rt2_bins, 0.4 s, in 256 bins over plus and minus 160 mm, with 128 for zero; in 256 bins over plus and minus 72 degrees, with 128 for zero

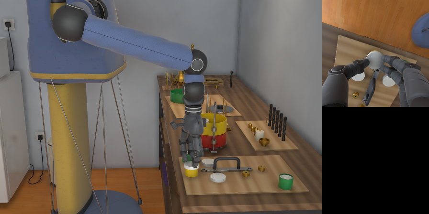R 622 -674 70, 0 1 -100, -48 88 1, 30, tips 0 -27 176, 15 25 176, -15 25 176. Base. Camera 754 -2024 677, -17 94 -29, 98 18 0

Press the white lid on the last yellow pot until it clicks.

0 129 127 139 128 128 128 223 128 134 126 128 124 126 128 125 126 128 128 128
